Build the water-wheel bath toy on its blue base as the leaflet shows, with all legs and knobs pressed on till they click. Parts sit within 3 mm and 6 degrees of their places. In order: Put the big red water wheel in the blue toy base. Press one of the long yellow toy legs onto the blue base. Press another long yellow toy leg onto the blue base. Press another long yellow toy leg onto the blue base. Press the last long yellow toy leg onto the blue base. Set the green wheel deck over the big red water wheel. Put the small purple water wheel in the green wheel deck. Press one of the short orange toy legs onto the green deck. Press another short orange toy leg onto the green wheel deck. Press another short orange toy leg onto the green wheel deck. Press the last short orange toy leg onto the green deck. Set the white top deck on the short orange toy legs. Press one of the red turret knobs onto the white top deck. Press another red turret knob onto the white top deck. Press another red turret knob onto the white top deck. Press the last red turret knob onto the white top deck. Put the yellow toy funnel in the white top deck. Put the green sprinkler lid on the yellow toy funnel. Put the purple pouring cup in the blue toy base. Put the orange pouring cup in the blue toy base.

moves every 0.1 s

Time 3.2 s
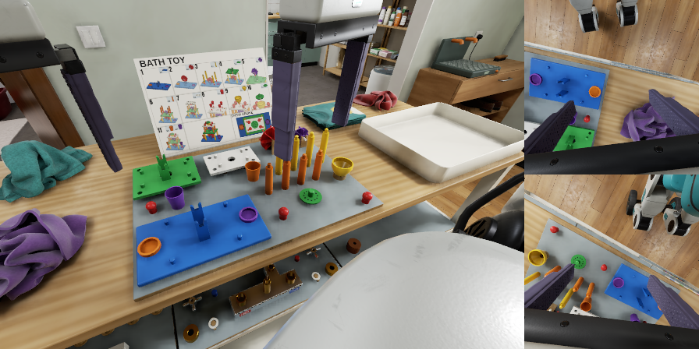C538 R519544325500600500430500429128e590490307 L439546297500600500430500429128e419492226 E455539

hold
R500498500 L500498500
R500492500e500492500 L500492500e500492500
R500484500e500483500 L500484500e500483500
R500478500e500478500 L500478500e500479500
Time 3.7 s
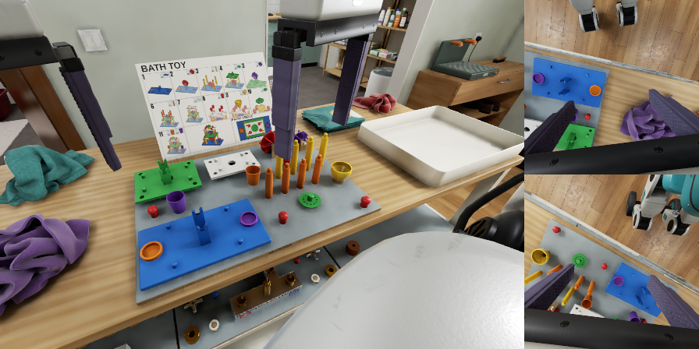C538 R519544325500600500430500429128e590491307 L439546297500600500430500429128e419493226 E455539

R500474500e499477499 L500474500e502478501
R500475500e499478499 L500475500e502479500
R500480500e500480500 L501480500e500480500
R500481500e500480501 L500482500e500480500
R500480500e500480500 L500480500e500480500
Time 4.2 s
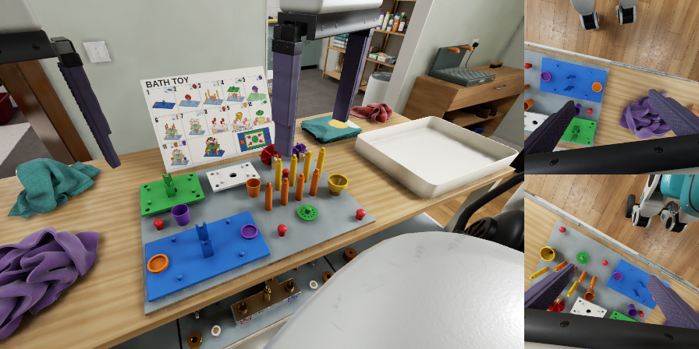C538 R519542325500600500430500429128e590491307 L439545297500600500430500429128e420493226 E455539

R500481500e500481500 L500480500e500480500
R500483500e501481501 L500482500e499481500
R500487500e501483502 L500487500e497482500
R500494500e501490501 Le498490499
hold
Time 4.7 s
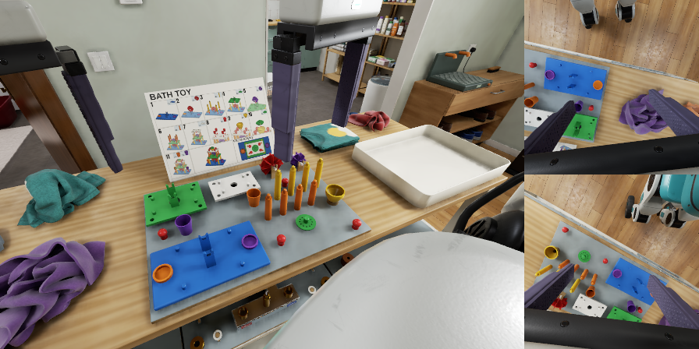C538 R519545325500600500430500429128e590490308 L439547297500600500430500429128e419492226 E455539

L500500500
hold
hold
hold
B509500495
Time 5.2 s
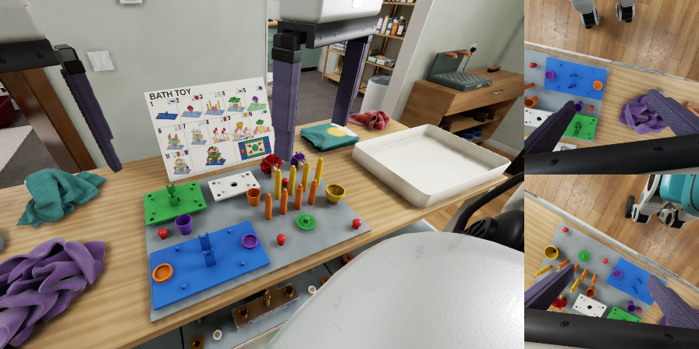C538 R519544325500600500430500429128e590490307 L439546297500600500430500429128e419492226 E455539

B523500486
B534499478
B534499478
B524500485
hold
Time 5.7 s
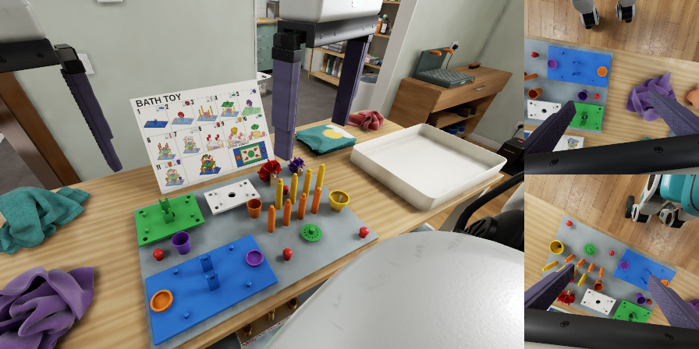C539 R519544325500600500430500429128e591490306 L439547297500600500430500429128e420492225 E456539

hold
hold
hold
hold
hold
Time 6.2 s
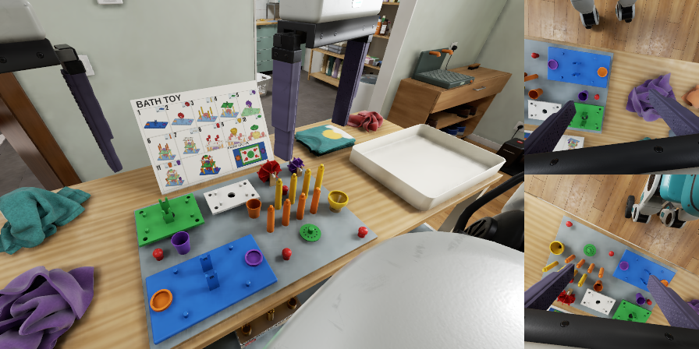C538 R519544325500600500430500429128e590490307 L439546297500600500430500429128e419492226 E455539

hold
hold
hold
E505501
E526506
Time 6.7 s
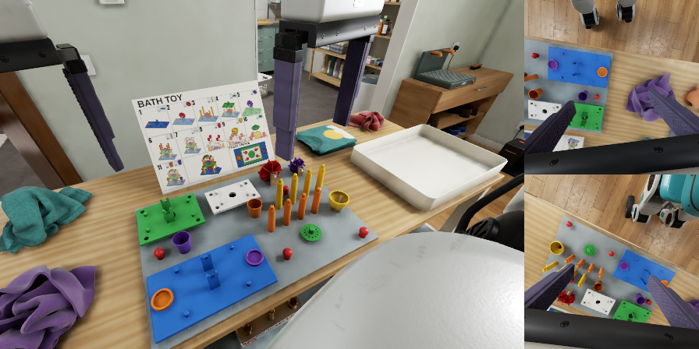C539 R520544325500600500429500430128e591490306 L440546298500600500429500430128e419492227 E456539

E553511
E572516
E572516
E550511
hold
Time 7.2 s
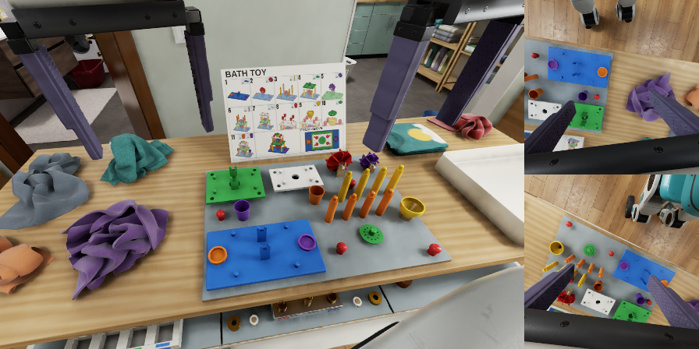C543 R550543315500600500410500456128e612488274 L466545314500600500410500456128e423491254 E475543

hold
hold
hold
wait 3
R501500501500501500500
R503499503500503501500
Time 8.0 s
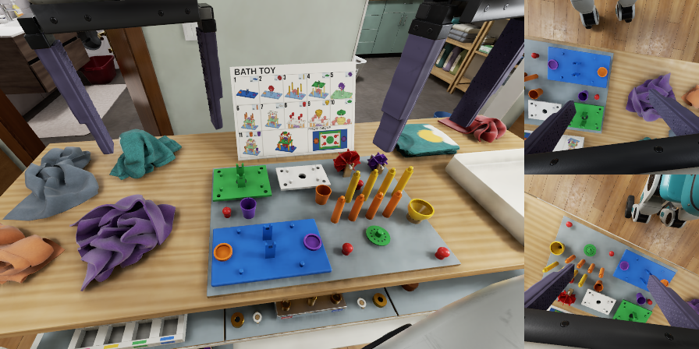C543 R552543314500600500409500458128e612488272 L467545315500600500409500458128e424491255 E476543

R506499506501506503500
R509499509501509504500
R512499512501512505500
R515500514501514506500e513514494
R519501516501517507500e514517494
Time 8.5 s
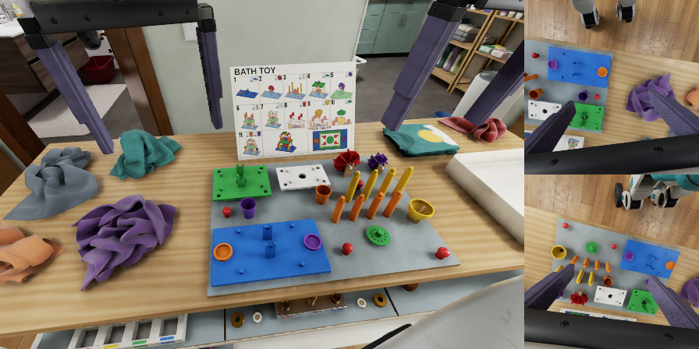C543 R558542320490599503403491480128e618494270 L467545315500600500409500458128e424491255 E476543

R521503518500520509500e515521495
R523506520499521509500e515524497
R524510521497522510500e515527500
R523514521496523510500e514530502
R522519522495524509500e512533505
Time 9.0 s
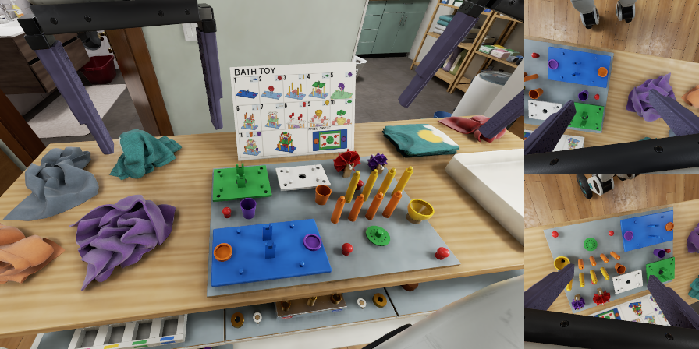C543 R571548332472596506407472523128e626509270 L467545315500600500409500458128e424491255 E476543

R519524523493523509500e509534509
R515528523491522509500e506534512
R510531523490522508500e503533515
R504533523489521506500e499532520
R498535523488519504500e496530524
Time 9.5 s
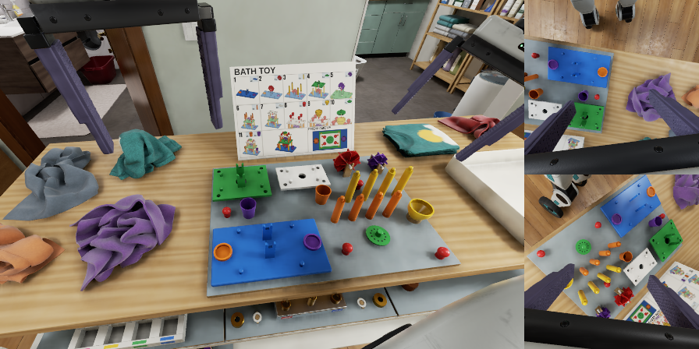C543 R576564345459591502431468564128e629528277 L467544315500600500409500458128e424491255 E476543

R493535523488517501500e491527527
R489533523489515499500e488521529
R485531522489514498500e485517529 Le501499500
R483526522490513496500e484512529
R482522523492513493500e480506531
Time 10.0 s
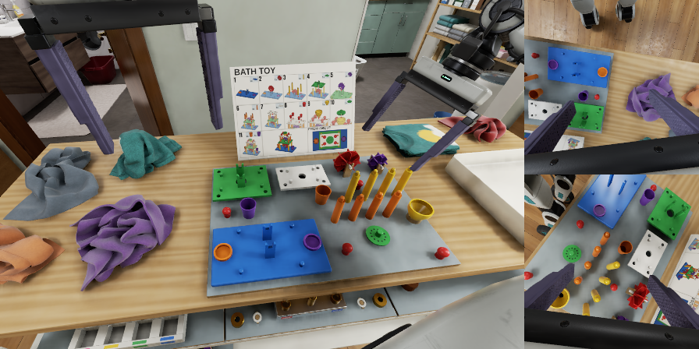C543 R569581357462592493451486586128e621540293 L467545315500600500409500458128e424491255 E476543

R483519521493512491500e480501528
R486514520496511490500e480496525 Le499501500
R489509520498510489500e481493523
R492504519499510488500e480490520 Le500501500
R494500518500510488500e481488517 Le500502500
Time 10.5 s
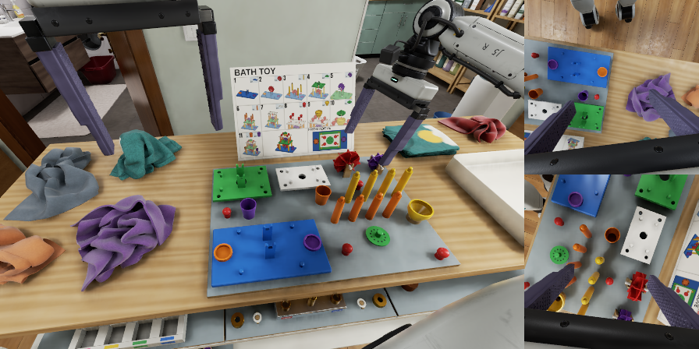C543 R562587368480598492469501595128e609538307 L467545315500600500409500458128e424491255 E476543

R497497517502509489500e484487513
R499495516502508490500e484487512
R500494514503507491500e487488509
R501493512503506492500e489489507
R502494509503505494500e492490505
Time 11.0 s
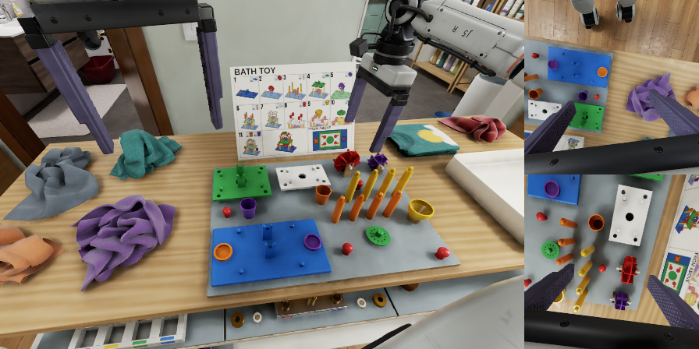C543 R562584376497600498483501599128e601530313 L467545315500600500409500458128e424491255 E476543

R502495507502503496500
R501497504501502498500
R500498502501501499500
hold
R500500500
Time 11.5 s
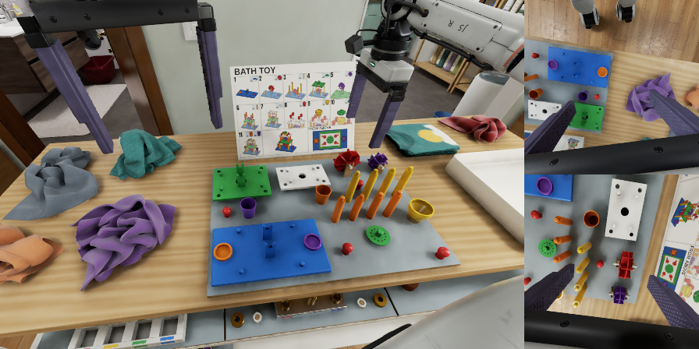C543 R562582378500600500486500599128e599528314 L467544315500600500409500458128e424491255 E476543

hold
hold
R501510505
R502524513500500500460
R503534519499500500460
R504537521500500500460
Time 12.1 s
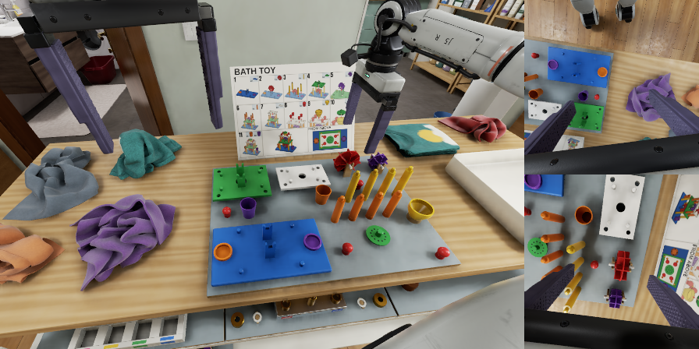C543 R563591383500600499486501599118e596531316 L467544315500600500409500458128e424491255 E476543

R503532518501500500460
R503525513501500500460
R502515508500500500466
hold
hold
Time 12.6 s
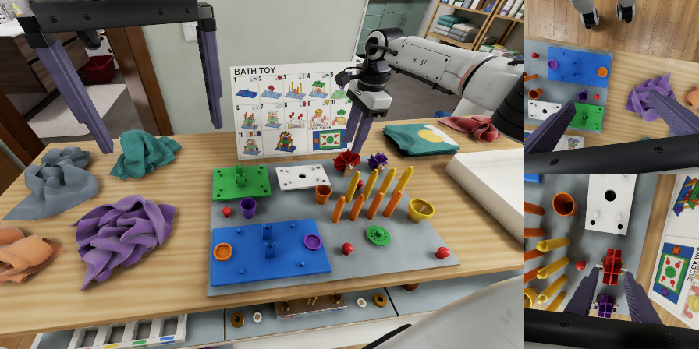C543 R564603389500600499486501599044e591535319 L467544315500600500409500458128e424491255 E476543

hold
R500512501501500500500
R500524501
R501525500
R500519500
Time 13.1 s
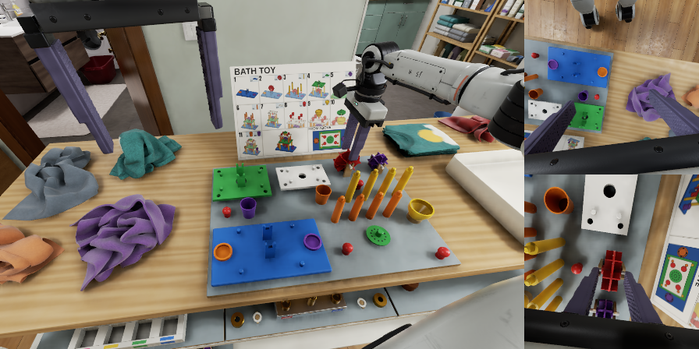C543 R564609389500600500486500599044e591538319 L467544315500600500409500458128e424491255 E476543

R499510500501500500500
hold
hold
R501500500500500500460
R501500500500500500460
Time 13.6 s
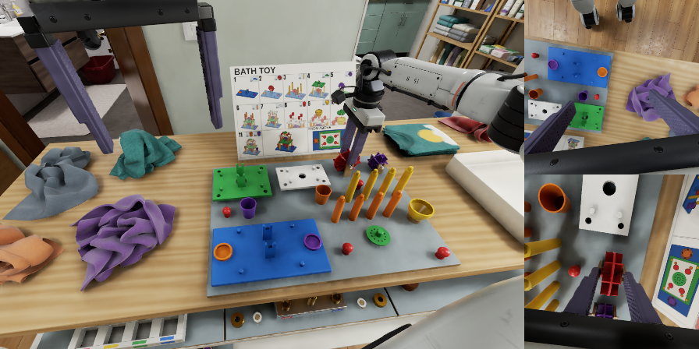C543 R564613389500600501486499599044e591539319 L467544315500600500409500458128e424491255 E476543

R500500500500500500460
R500500500500500500466
hold
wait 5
R500483500 L494500495
R499465499 L487500488
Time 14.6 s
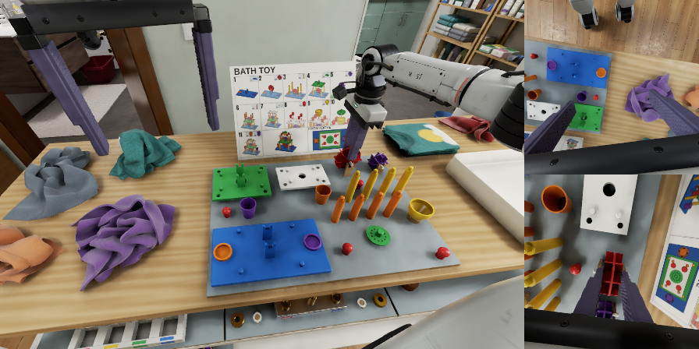C543 R564608389500600501486499599029e591538319 L465545313500600500409500458128e422491254 E476543

R494454495 L479499481
R488454490e502481498 L473499477
R477464481e504483497 L471500475
R467477472 L472500475
R463488467 L472500475e474500476
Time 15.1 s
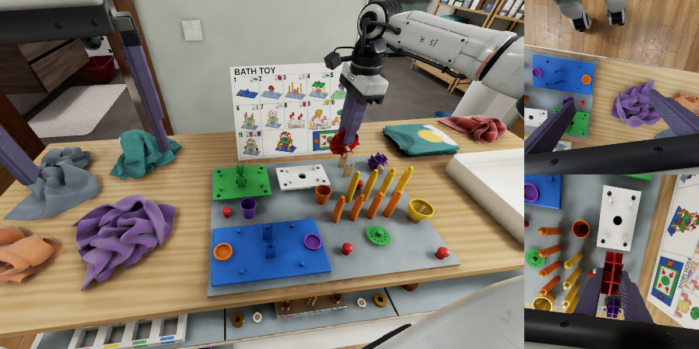C543 R552589379500600501486499599029e594530317 L451545300500600501409500458128e407490243 E476543

R462493465 L472500475e475500474
R464494462 L472500475e476503475
R467491459 L471500475e477505475
R470488457 L472500475e478506474
R472486456 L472500475e480507474
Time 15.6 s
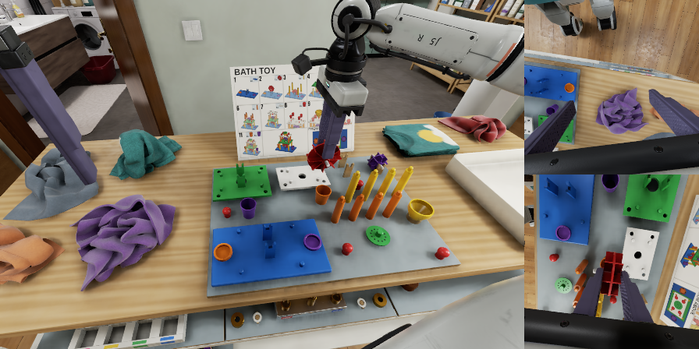C543 R534584357500600501486499599029e596528316 L435545286500600501409501458128e393492228 E476543

R471486457 L472500475
R470487458 L472500475
R468488459 L472499476
R466490459 L471500475
R464494460e477489509 L471500475e487512471
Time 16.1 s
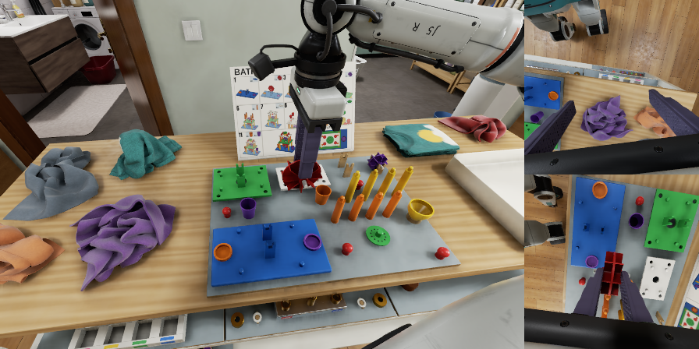C543 R517578333500600501486499599029e591524318 L420545272500600501409501458128e382499212 E476543

R464500463499500500500 L472500475e489511471
R469515468 L472500475
R475530474 L472500476
R483542483 L472500476
R491545492 L473499476
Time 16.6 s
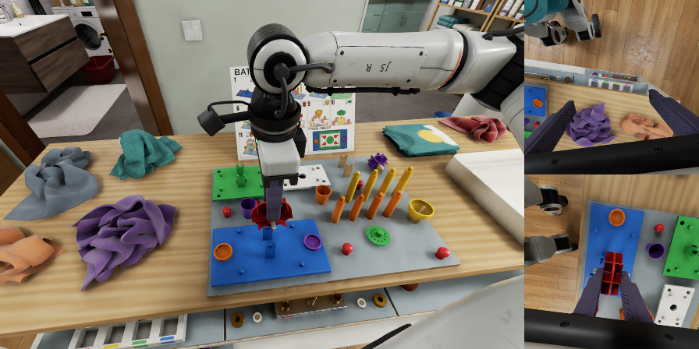C543 R504592319501600500486500599029e578525323 L404545258500600501409501458128e377508196 E476543

R497539497 L479500481
R500529499 L485500487e499506486
R501515500 L492500493
R500504500
hold
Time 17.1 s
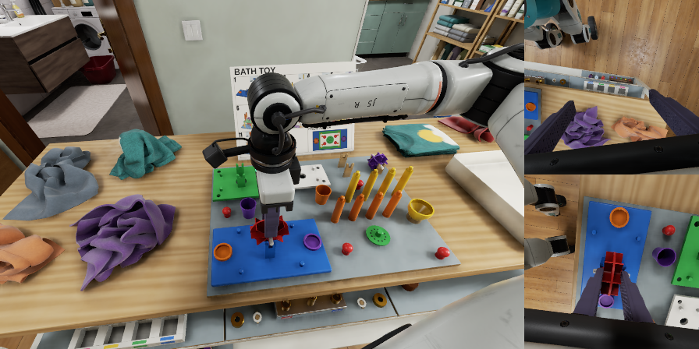C543 R503602319500600500486500599029e578531324 L398545253500600500409500458128e375511190 E476543

hold
R500502501
R500504501
R499506501
R499507501
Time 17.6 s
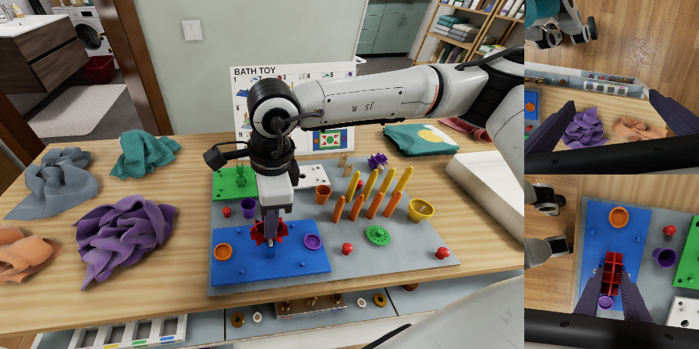C543 R503604319500600500486500599029e577532324 L398545253500600500409500458128e376511190 E476543

R500508500
R500508500
R500508500
R500507500
R500504500
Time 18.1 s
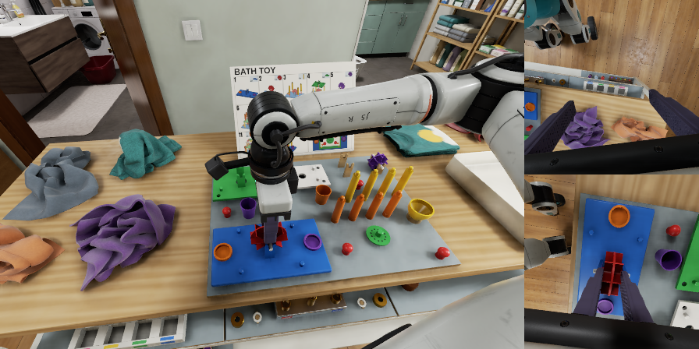C543 R503609319501600500486500599029e577534324 L398545253500600500409500458128e376511190 E476543

hold
hold
R500500500500500500513
hold
hold
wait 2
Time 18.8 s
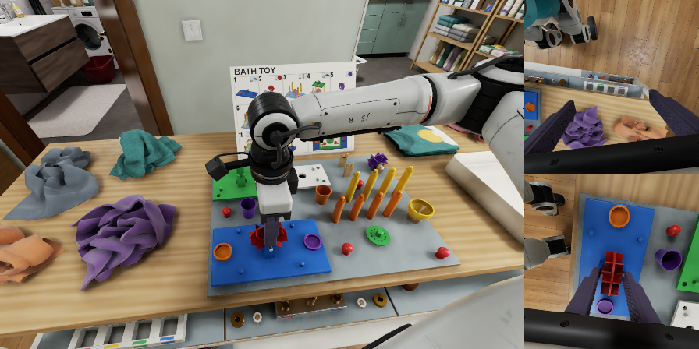C543 R503609319500600500486500599042e577535324 L398545253500600500409500458128e376511190 E476543

hold
hold
hold
R501483500e501490499
R503467502500500500492e506481497
R513465509
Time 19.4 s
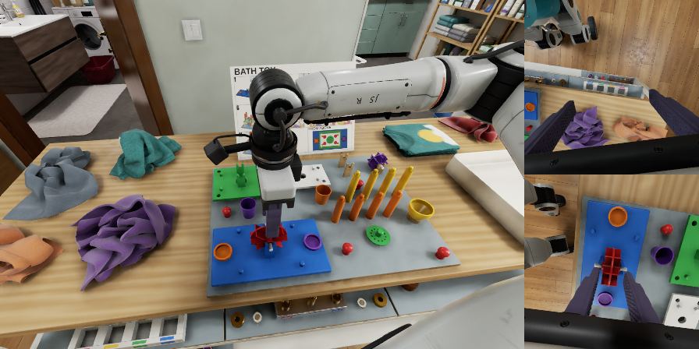C543 R504601319500600500486500599042e578530324 L398545253500600500409500458128e376511190 E476543

R525472516
R534482523
R540492528
R542498529
R542501529
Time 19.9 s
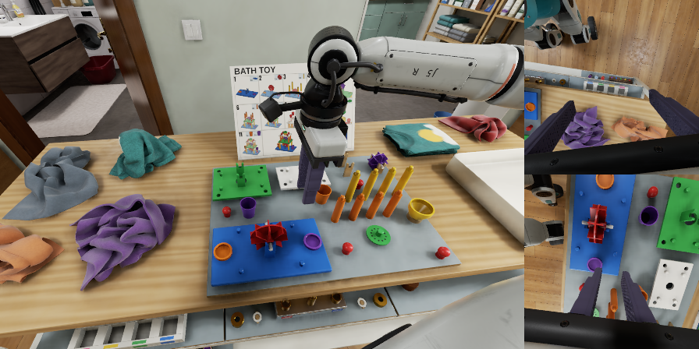C543 R524592334500600500486500599034e595529316 L398544253500600500409500458128e376511190 E476543

R543503529500500500500
R543503529e524502483
R542503529
R542503528
R541503528
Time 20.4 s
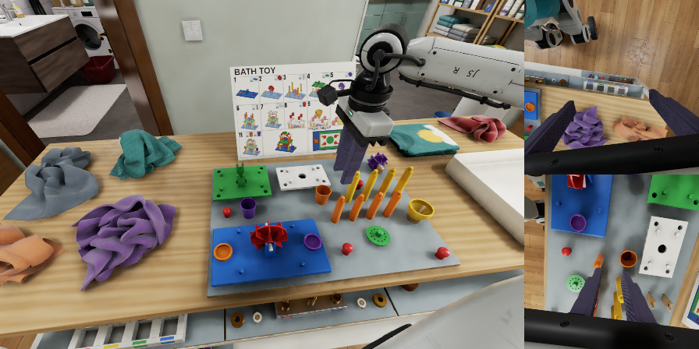C543 R548594350499600500486500599034e608533307 L398545253500600500409500458128e376511190 E476543

R538503526
R529506520
R520509514
R510507507
hold
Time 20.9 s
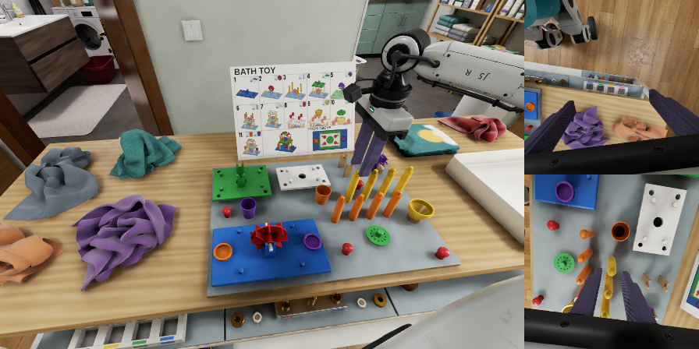C543 R560598359499600500486500599034e612534304 L398545253500600500409500458128e375511190 E476543

hold
hold
R499517500
R499534501
R499535501
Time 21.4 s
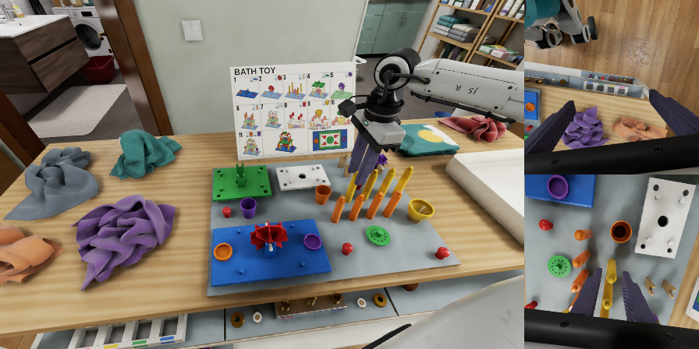C543 R560607359500600500486500599034e612536305 L398545253500600500409500458128e376511190 E476543

R499527500
R500515500
R500504500
hold
R500500499500500500466
hold
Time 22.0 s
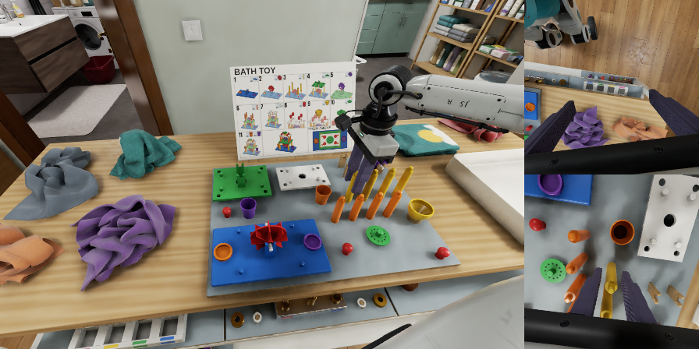C543 R559613359500600500486500599034e611538305 L398545253500600500409500458128e376511190 E476543

R500500500
hold
hold
hold
R499483500
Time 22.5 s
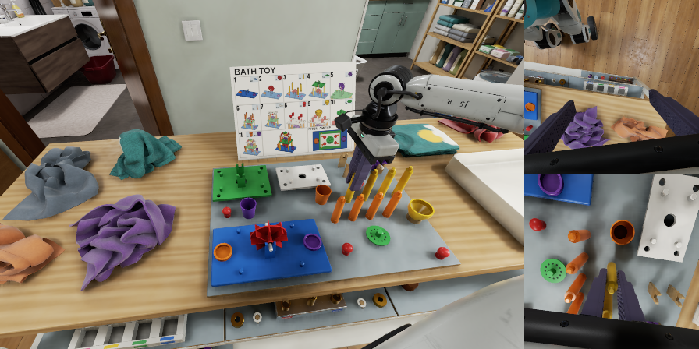C543 R559612358500600500486500599017e611538305 L398545253500600500409500458128e376511190 E476543

R496467499
R486464494e495488504
R473469489
R461479485
R454491482
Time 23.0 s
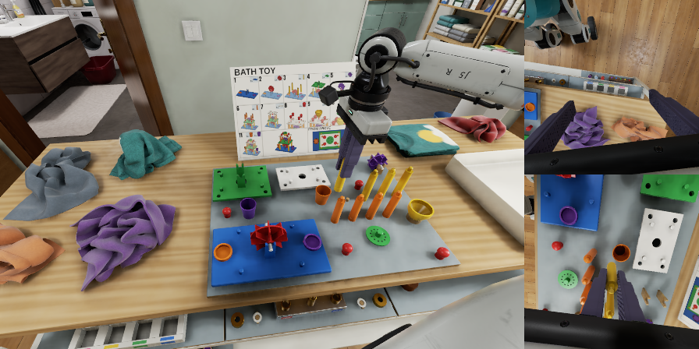C543 R545596353500600500486500599017e607533308 L398545253500600500409500458128e376511190 E476543

R451498481
R451501481
R451503481e469495519
R450503481e467494518
R450502481e465496517
